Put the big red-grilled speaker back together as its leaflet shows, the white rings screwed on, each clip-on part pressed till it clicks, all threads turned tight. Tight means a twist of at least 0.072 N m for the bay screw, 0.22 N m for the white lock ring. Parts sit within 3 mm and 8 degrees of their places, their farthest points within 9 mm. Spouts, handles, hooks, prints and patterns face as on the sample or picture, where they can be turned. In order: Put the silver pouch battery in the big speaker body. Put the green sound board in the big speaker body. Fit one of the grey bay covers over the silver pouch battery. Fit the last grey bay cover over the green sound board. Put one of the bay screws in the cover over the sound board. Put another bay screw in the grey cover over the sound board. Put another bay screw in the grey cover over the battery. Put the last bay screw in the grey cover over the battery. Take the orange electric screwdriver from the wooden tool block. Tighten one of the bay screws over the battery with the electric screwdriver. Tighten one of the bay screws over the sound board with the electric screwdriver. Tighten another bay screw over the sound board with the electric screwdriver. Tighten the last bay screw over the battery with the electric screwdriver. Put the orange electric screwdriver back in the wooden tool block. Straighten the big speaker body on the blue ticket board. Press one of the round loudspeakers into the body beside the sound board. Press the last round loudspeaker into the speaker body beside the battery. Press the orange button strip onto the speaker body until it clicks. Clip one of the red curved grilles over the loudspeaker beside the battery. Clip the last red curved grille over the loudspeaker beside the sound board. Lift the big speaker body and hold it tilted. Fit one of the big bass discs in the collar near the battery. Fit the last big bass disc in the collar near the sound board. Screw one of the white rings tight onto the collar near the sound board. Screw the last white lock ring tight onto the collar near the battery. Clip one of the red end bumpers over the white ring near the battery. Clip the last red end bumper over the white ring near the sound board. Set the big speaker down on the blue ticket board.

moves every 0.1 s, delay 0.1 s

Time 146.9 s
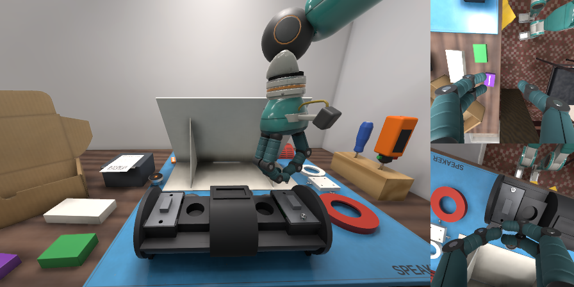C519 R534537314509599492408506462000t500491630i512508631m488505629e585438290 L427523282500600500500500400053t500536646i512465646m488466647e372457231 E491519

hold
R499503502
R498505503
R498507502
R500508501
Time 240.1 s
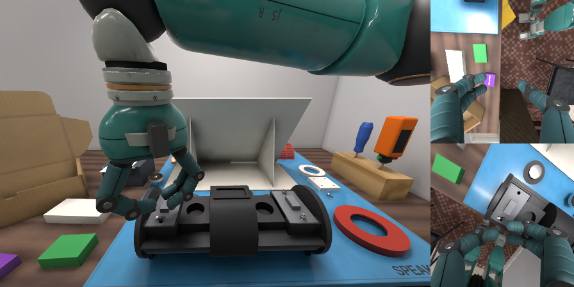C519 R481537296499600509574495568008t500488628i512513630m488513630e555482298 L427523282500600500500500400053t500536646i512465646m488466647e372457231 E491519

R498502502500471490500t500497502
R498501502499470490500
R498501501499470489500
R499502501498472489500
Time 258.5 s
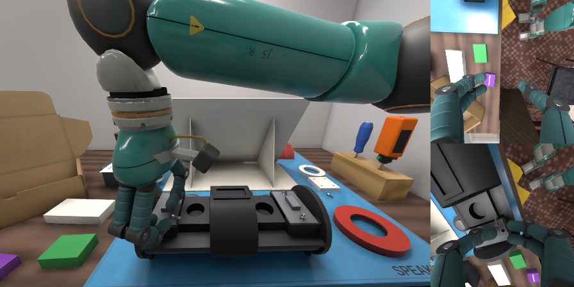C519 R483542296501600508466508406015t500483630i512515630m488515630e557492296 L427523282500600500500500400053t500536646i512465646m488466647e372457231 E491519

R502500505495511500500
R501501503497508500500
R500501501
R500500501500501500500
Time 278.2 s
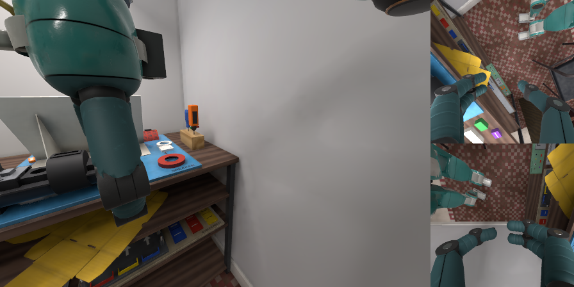C519 R481521280500600500441500580015t500483629i512515630m488516630e553466298 L427523282500600500500500400053t500536646i512465646m488466647e372457230 E491519

hold
hold
hold
hold
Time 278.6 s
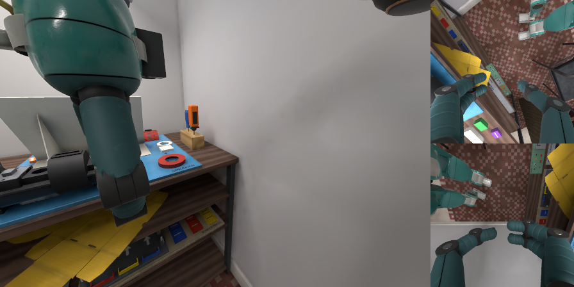C519 R481521280500600500441500580015t500483629i512515630m488516630e553466298 L427523282500600500500500400053t500536646i512465646m488466647e372457230 E491519

hold
hold
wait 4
B499499500
B491496500
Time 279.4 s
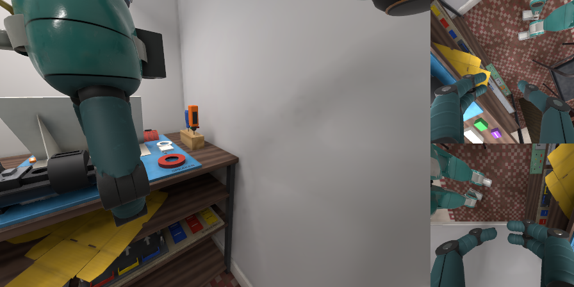C519 R481521280500600500441500580015t500483629i512515630m488516630e553466298 L427523282500600500500500400053t500536646i512465646m488466647e372457231 E491519

B478490500
B465484500
B456479500
B450476500
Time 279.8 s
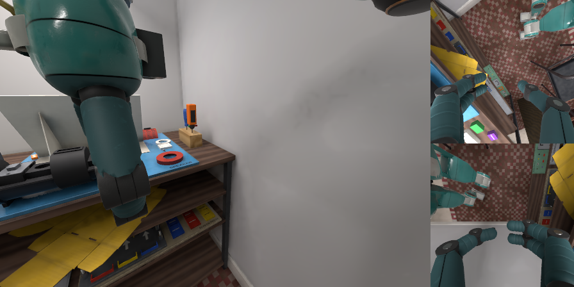C519 R481521280500600500441500580015t500483629i512515630m488516630e554466298 L427524282501600500500500400053t500536646i512465646m488466647e373457230 E491519

B451477500
B457480499
B467484499
B480491500
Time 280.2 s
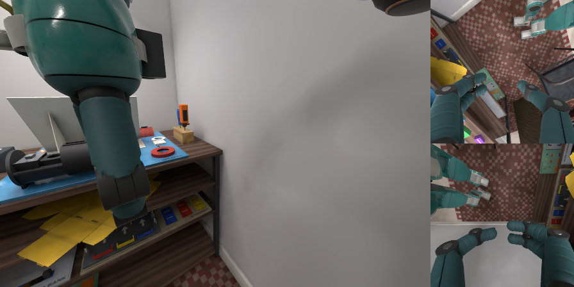C519 R481521280500600500441500580015t500483629i512515630m488516630e554467298 L427523282500600500500500400053t500536646i512465646m488466647e373458230 E491519

hold
hold
hold
hold
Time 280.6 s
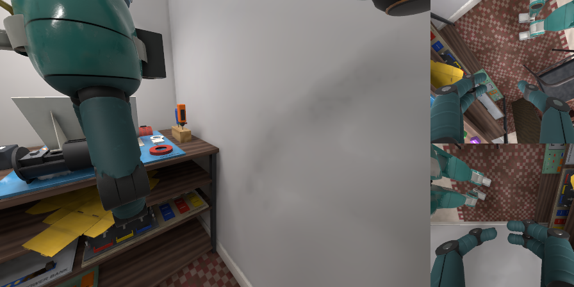C519 R481521280500600500441500580015t500483629i512515630m488516630e554466298 L427523282500600500500500400053t500536646i512465646m488466647e373457230 E491519

hold
hold
hold
hold
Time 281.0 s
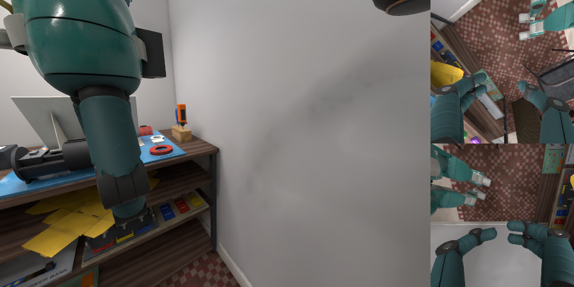C519 R481521280500600500441500580015t500483629i512515630m488516630e553466298 L427523282500600500500500400053t500536646i512465646m488466647e372457231 E491519

hold
hold
B501501502
B508505513
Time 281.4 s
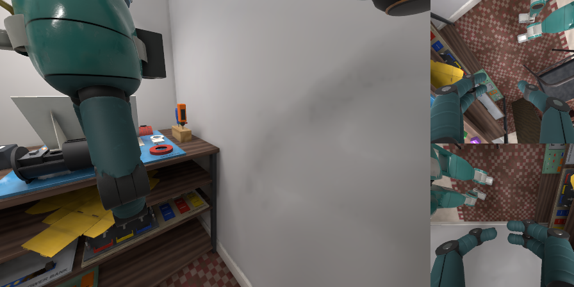C519 R481521280500600500441500580015t500483629i512515630m488516630e553466299 L427523282500600500500500400053t500536646i512465646m488466647e372457231 E491519

B518511530
B528518547
B535523557
B537525561
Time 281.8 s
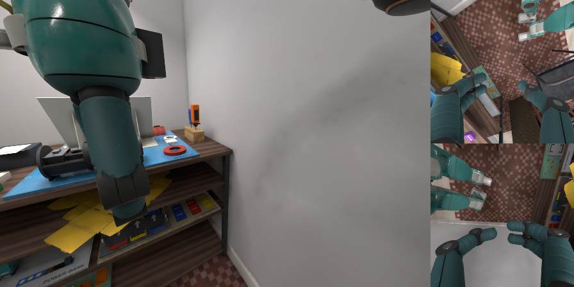C519 R481521280500600500441500580015t500483629i512515630m488516630e549467302 L427523282500600500500500400053t500536646i512465646m488466647e370457230 E491519

B535523559
B529519550
B520514536
B510507518
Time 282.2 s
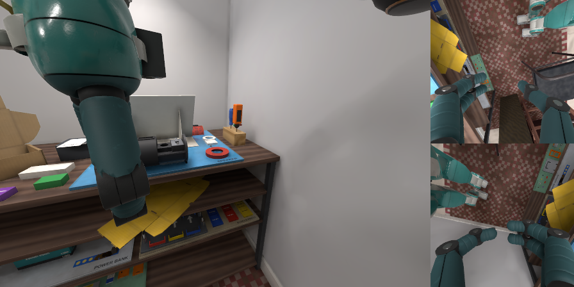C519 R481521280500600500441500580015t500483629i512515630m488516630e552466299 L427523282501600500500500400053t500536646i512465646m488466647e372457229 E491519

hold
hold
hold
hold
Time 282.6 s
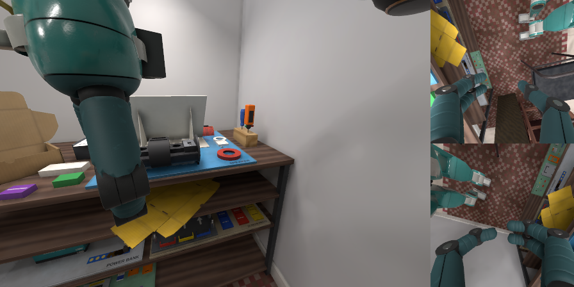C519 R481521280500600500441500580015t500483629i512515630m488516630e553466298 L427523282500600500500500400053t500536646i512465646m488466647e372457231 E491519

hold
hold
hold
hold
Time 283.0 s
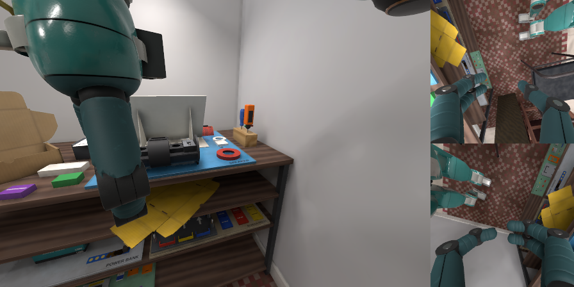C519 R481521280500600500441500580015t500483629i512515630m488516630e553466298 L427523282500600500500500400053t500536646i512465646m488466647e372457231 E491519

Lt500504501i500496501m500496501
Lt500515503i500486503m500486502
Lt500527503i500475503m500475502
Lt500531500i500472500m500472500
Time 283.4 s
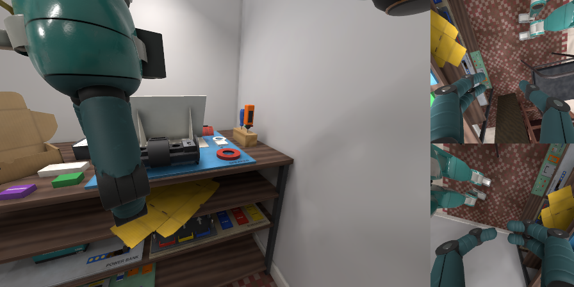C519 R481521280500600500441500580015t500483629i512515630m488516630e553466298 L427523282500600500500500400071t500545648i512457649m488457649e372457231 E491519

Lt500525497i500475498m500474498
Li500484497m500483497
Lt500507498
Lt500503499m500497499
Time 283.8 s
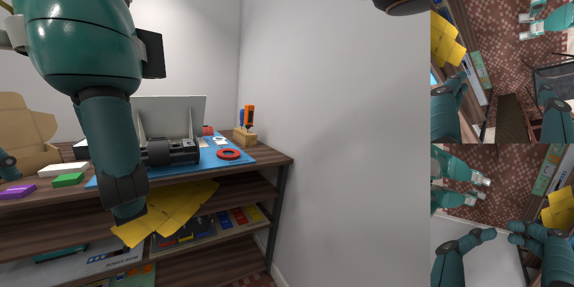C519 R481521280500600500441500580015t500483629i512515630m488516630e553466298 L427523282500600500500500400126t500574646i512428647m488428647e372457231 E491519

Lt500501500
hold
Lt500498500i500501500m500502500
R503505501 L500505499t500489500i500510500m500510500
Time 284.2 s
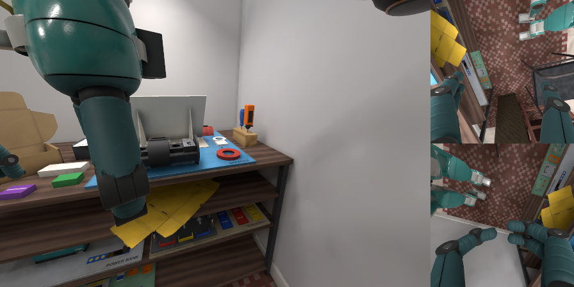C519 R481521280500600500441500580015t500483629i512515630m488516630e553466298 L427523282500600500500500400126t500575646i512427647m488426647e372457231 E491519

R506511502 L500512498t500488500i500511500m500512500
R510517503 L500519496t500490499i500510499m500511499
R514522504 L500525495t500493499i500510499m500511499
R516526504 L500529494t500494500i500511500m500511500
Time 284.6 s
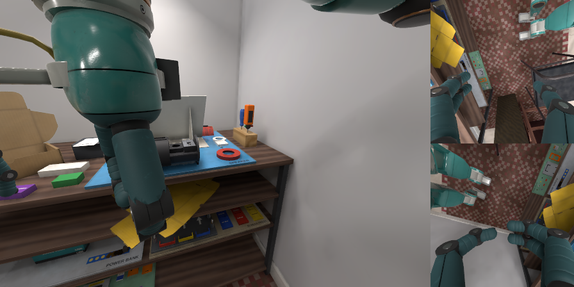C519 R485528281500600500441500580015t500483629i512515630m488516630e558471299 L427531280500600500500500400103t500561646i512441647m488442646e372461231 E491519

R518528504 L500531494t500494500i500512500m500512500
R518529504 L500532494t500494500i500512499m500513498
R519530505 L499533493t500493500i500512495m500512494
R518530505 L499532494t500492500i500512490m500513488
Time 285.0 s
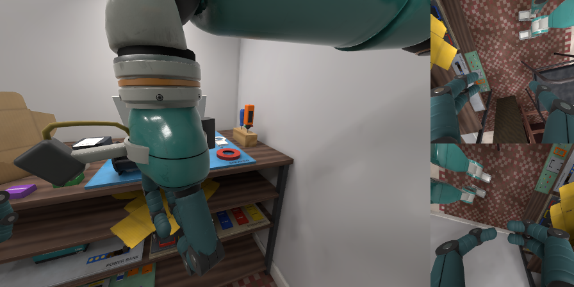C519 R493541283500600500440500580015t500483629i512515630m488516630e566478298 L426546277500600500500500400080t500554646i512456645m488457644e371467231 E491519

R518530505 L500532494t500491500i500513486m500512487
R518530504 L500532494t500491496i500511489m500511490e500513502
R519530505 L499532493t500491492i500510494m500510495
R519530505 L500532494t500491489i500509498m500509499
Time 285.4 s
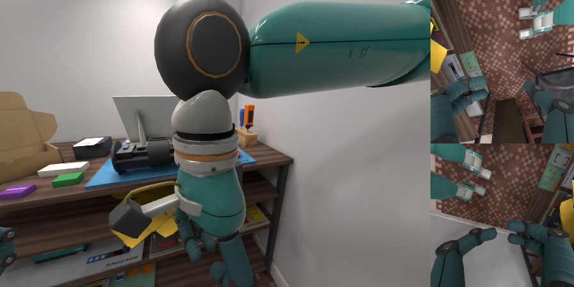C519 R500552285500600500440500580015t500483629i512515630m488516630e572483297 L426558275500600500500500400057t500544644i512470632m488471631e371472231 E491519

R518529505 L500532494t500488487i500512499m500512499
R518529505 L499533493500500499500t500489491i500511500m500505500
R518530505 L499533494t500492495i500505500m500505500
R519530504 L500532494t500494499i500504500m500504500
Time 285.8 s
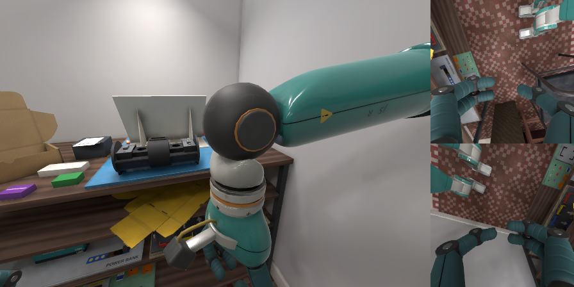C519 R509567288500600500440500580015t500483629i512515630m488516630e582491294 L426575272500600499499499400030t500529630i512483631m488481631e372482232 E491519

R519529504 L500532494t500495500
R518529505 L500532494t500492500
R518530505 L500532494
R518530505 L499532494t500494500
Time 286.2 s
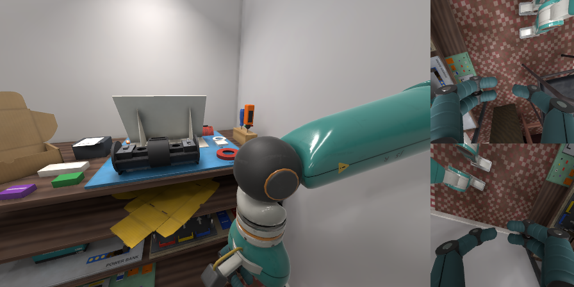C519 R517579289500600500440500580015t500483629i512515630m488516630e587495292 L426587269500600499499499400021t500522630i512485631m488484631e373489232 E491519

R518530505 L499532493t500495500
R518529505 L500532493t500499499i500502499m500502499
R519529504 L500533494500499500500t500499500i500500499m500501500
R519530505 L499533494t500499500i500499500
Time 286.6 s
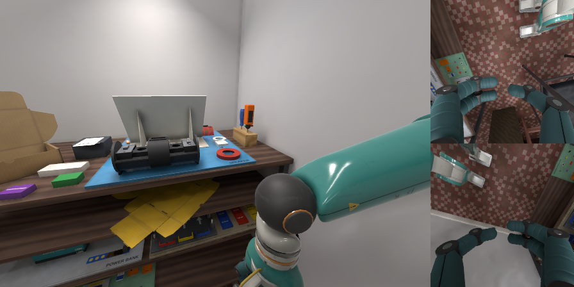C519 R526593292500600500440500580015t500483629i512515630m488516630e593502287 L426603266500600499500499400015t500518629i512486630m488485630e377500231 E491519

R518530505 L499532494i500499500m500499500
R518529505 L500531494
R518530504 L500529494
R517528504 L500524495
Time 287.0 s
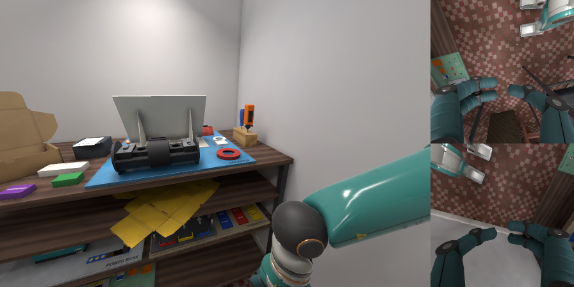C519 R534607294500600500440500580015t500483629i512515630m488516630e595507283 L425617263500600499500499400015t500517630i512485630m488485630e380509231 E491519

R516526505 L499519497
R514522504 L500512498
R510517502
R506510501
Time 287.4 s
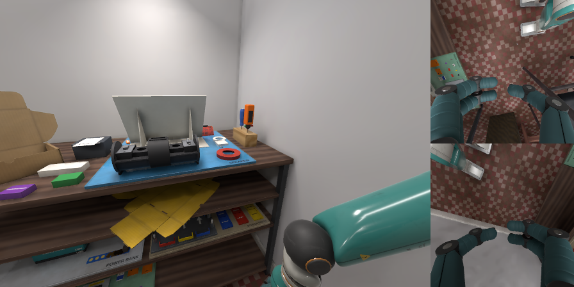C519 R540617295500600500440500580015t500483629i512515630m488516630e596511281 L425623262500600500500500400015t500517630i512485630m488485630e382512230 E491519

hold
R500500500500501500500
hold
hold
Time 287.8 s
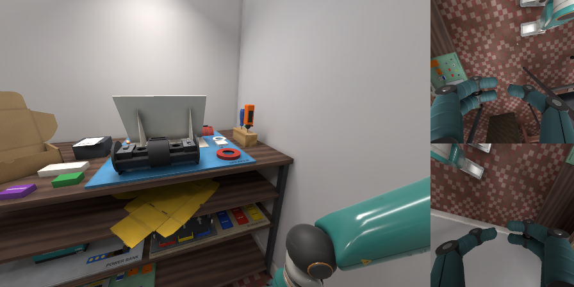C519 R541618296500600500441500581015t500483629i512515630m488516630e596511280 L425623262500600500500500400015t500517630i512485630m488485630e382512230 E491519

R500503499 L500503498
R501509496499500500500e501508503 L500508496499500500500e499506504
R501515494498500500500e502515507 L501514495e496513506
R501520495e504521510 L501519495499500499500e494520505
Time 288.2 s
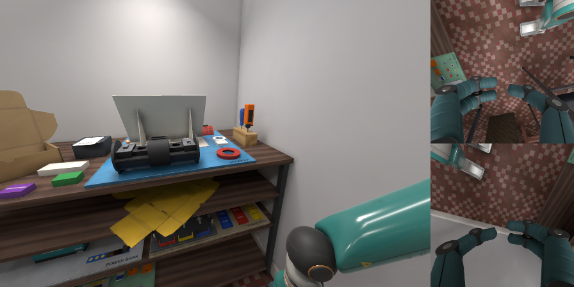C519 R541619293500600498441502581015t500483629i512515630m488516630e596512281 L426624260500600498500498400015t500517630i512485630m488485630e382512231 E491519

R500520501500500500500e505523510 L500520500500500500500e493523504
R500524501e504527509 L500524500500500500500e495526504
R499524501e503527508 L500524502e495526504
R500520502e505524507 L499520503e495523503
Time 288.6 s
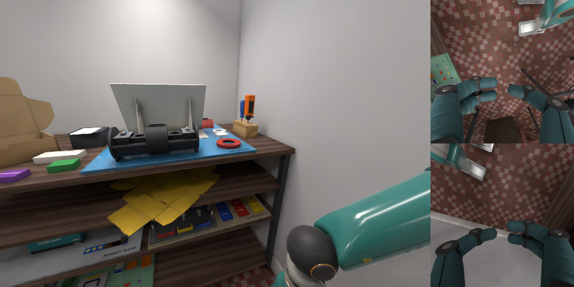C519 R541617294501600497441503581015t500483629i512515630m488516630e598511286 L426622260501600497500497400015t500517630i512485630m488485630e379511234 E491519

R500517502e505522506 L499518502e495522502
R500518502e504522506 L499518502e495522502
R499519502e503523505 L500519502e496522502
R499518501e504523504 L500518501501500500500e496522501
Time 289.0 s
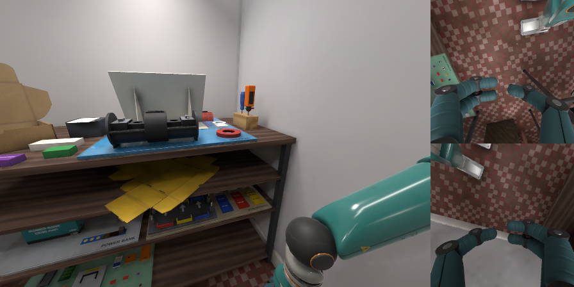C519 R541614296500600497441502581015t500483629i512515630m488516630e599510290 L425619262501600497500497400015t500517630i512485630m488485630e377509236 E491519

R500518502501500500500e504522504 L500518501e496522501
R500520501e503523503 L499520502e497523501
R500518502e503522502 L500519503e498522501
R500518502e503521502 L500519502e498521500
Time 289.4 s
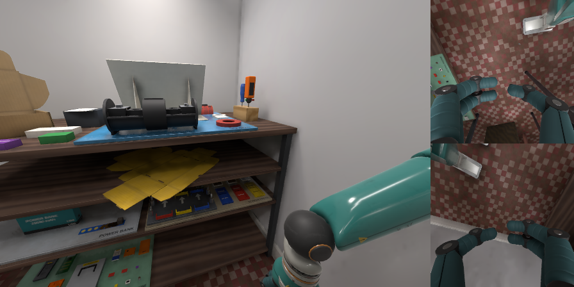C519 R540612298500600498441502581015t500483629i512515630m488516630e601510293 L425617264501600498500498400015t500517630i512485630m488485630e375509238 E491519

R500519501501499500500e502521502 L499519501501500501500e498521500
R500520501e502522501 L499519501e498521500
R500519501e502521501 L500519501e498520500
R500519501e501521501 L500520501e499521500
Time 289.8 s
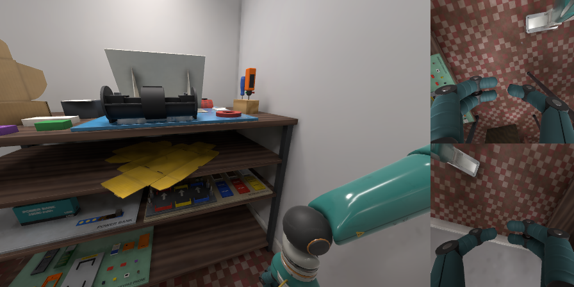C519 R540611299500600499440501580015t500483629i512515630m488516630e601510294 L425616266500600499500499400015t500517630i512485630m488485630e375508239 E491519

R499519501e501520501 L500519501e499520499
R499518501e501519501 L500518501e499519499
R500518501e501519501 L500519501e499519499
R500519501e502520501 L500519501501500500500e499519499
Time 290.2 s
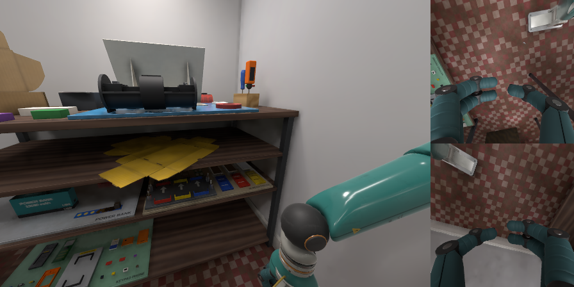C519 R540611300500600499440501580015t500483629i512515630m488516630e601510296 L424616267500600499500499400015t500517630i512485630m488485630e374509240 E491519

R500517501e502520501 L500517501e498518499
R500513501501500500500e504518501 L500513501e497517499
R500509501e503512501 L499508501e497512498
R500504501 L499504501
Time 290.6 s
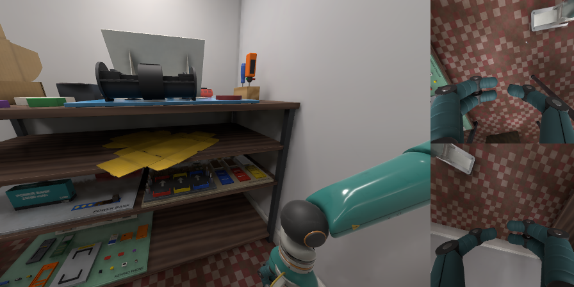C519 R540609301500600500440500580015t500483629i512515630m488516630e602509296 L424615268500600500500500400015t500517630i512485630m488485630e374508240 E491519

hold
hold
hold
hold
hold
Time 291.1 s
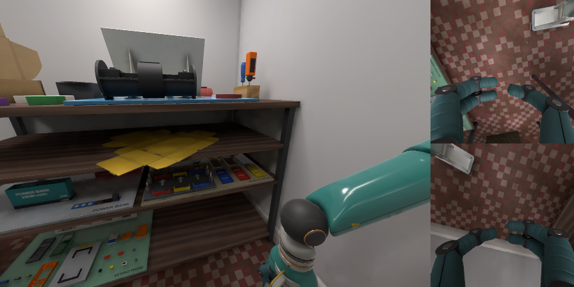C519 R540609302500600500440500580015t500483629i512515630m488516630e602510297 L424615268500600500500500400015t500517630i512485630m488485630e373509240 E491519

hold
hold
hold
hold
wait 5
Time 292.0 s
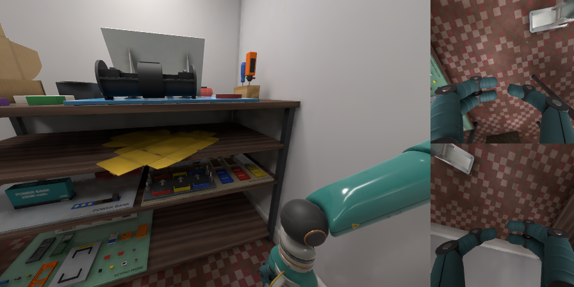C519 R540609302500600500440500580015t500483629i512515630m488516630e602510297 L424615268500600500500500400015t500517630i512485630m488485630e373509240 E491519

B507503504
B521509510
B535515516
R499501502 B543519520
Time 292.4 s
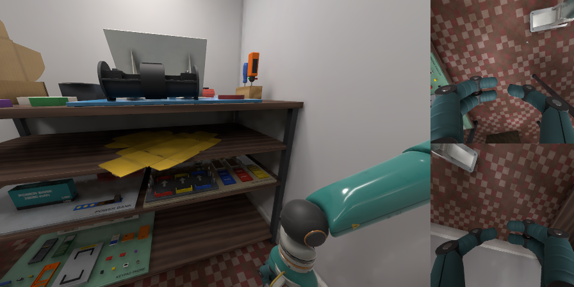C519 R540609302500600500440500580015t500483629i512515630m488516630e600510300 L424615268500600500500500400015t500517630i512485630m488485630e371509241 E491519

B543519520
B536515517
B522509511
hold
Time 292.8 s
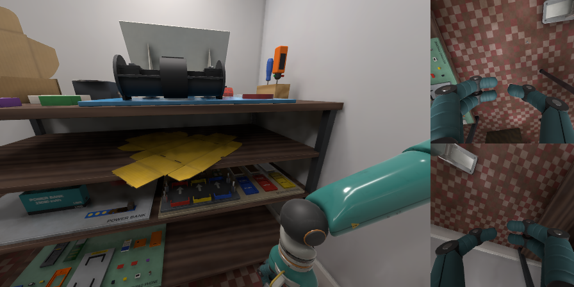C519 R540609301500600500440501580015t500483629i512515630m488516630e602510297 L424615268500600499500499400015t500517630i512485630m488485630e373509240 E491519

hold
hold
hold
hold
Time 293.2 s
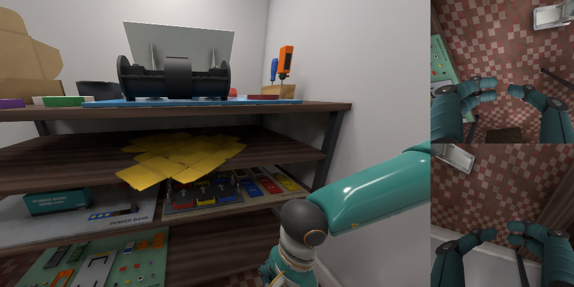C519 R540609302500600500440500580015t500483629i512515630m488516630e602510297 L424615268500600500500500400015t500517630i512485630m488485630e373509240 E491519

hold
hold
hold
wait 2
R500502500 L500502500
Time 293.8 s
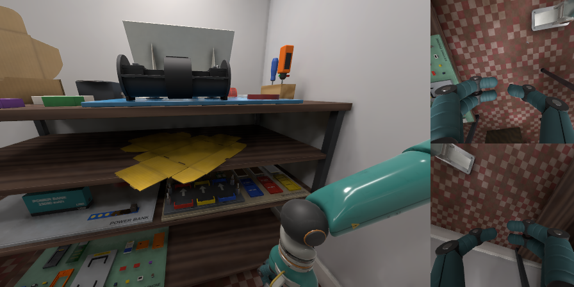C519 R540609302500600500440500580015t500483629i512515630m488516630e602510297 L424615268500600500500500400015t500517630i512485630m488485630e373509240 E491519

R500507499e500508500 L500507499e500508499
R500515498e501517500 L500515498e499516498
R500521498499500500500e501523500 L500521499e499522498
R500526500e500525500 L500525500500500500500e501525499
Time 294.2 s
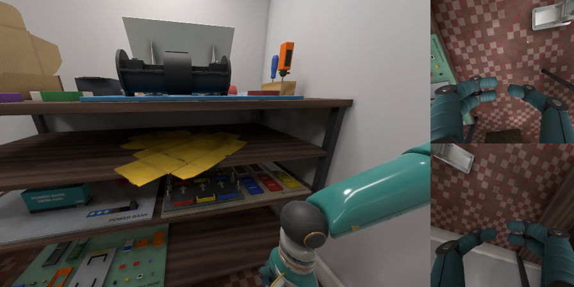C519 R540610301500600499440501580015t500483629i512515630m488516630e602510297 L424616268500600499500499400015t500517630i512485630m488485630e373508240 E491519

R500525500e500525500 L500525500e501525500
R500523500e501524501 L500523500e500523500
R501521500e502523502 L500520500e499522501
R500521500e502523502 L500520500e498522501
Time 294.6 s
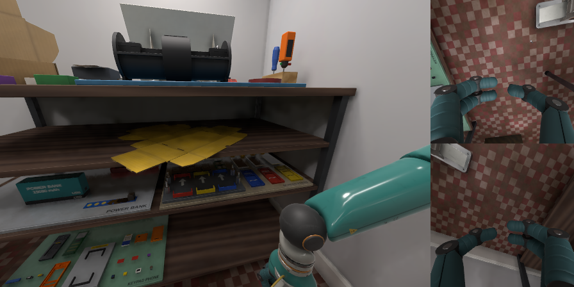C519 R540612301500600499440501580015t500483629i512515630m488516630e603513297 L424617267500600499500499400015t500517630i512485630m488485630e373511239 E491519

R500520500e501524502 L500521501e499522501
R500520501e502523502 L500521500e499522501
R500519501e502523502 L500519500e498521500
R500518501e502522503 L500518501e497521500
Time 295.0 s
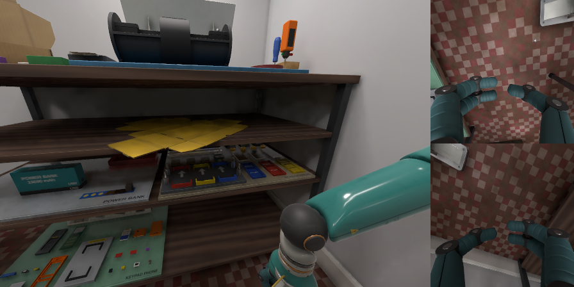C519 R540612301500600499440501580015t500483629i512515630m488516630e603514298 L424617267500600499500499400015t500517630i512485630m488485630e373512239 E491519

R500514501501500500500e504521504 L500514502e496519501
R499508502e504516503 L499508502e496514500
hold
hold
